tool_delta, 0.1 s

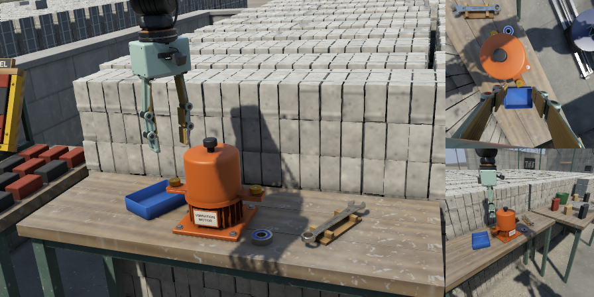R -159 384 1155, 0 100 0, -83 0 -56, 71. Camera 1402, -2 34 94, 100 7 0

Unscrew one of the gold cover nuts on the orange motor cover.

R500499544500500500471
